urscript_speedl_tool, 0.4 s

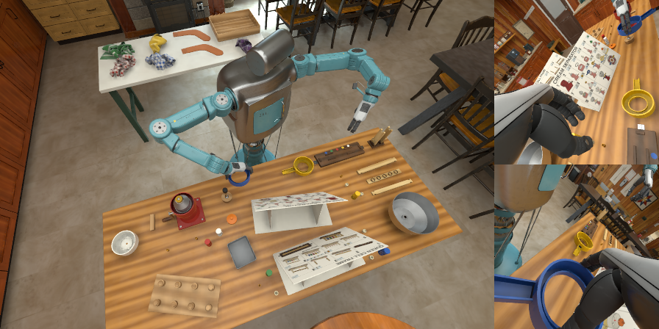R -61 1067 546, 0 100 0, 94 0 33, 96, tips 16 -19 119, 21 113 121, 4 109 124. L 510 897 725, 0 100 0, 44 0 90, 28, tips 15 -26 124, 24 -68 125, 6 -68 125. Base. Camera 1233, -1 87 49, 100 2 0

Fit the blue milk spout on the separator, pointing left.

speedl(in_tool([-0.022, -0.106, -0.054, 0.01, 0.01, 0.69]), a=5) # right
rq_move(0) # right
set_thumb([-0.002, -0.004, -0.002]) # right
set_index([0.000, 0.000, 0.000]) # right
set_middle([0.000, 0.000, 0.000]) # right
speedl(in_tool([0.000, 0.000, 0.000, 0.00, 0.00, 0.00]), a=5) # left
rq_move(182) # left
set_thumb([0.000, 0.000, 0.000]) # left
set_index([0.000, 0.000, 0.000]) # left
set_middle([0.000, 0.000, 0.000]) # left
set_base([0.000, 0.000, 0.000])
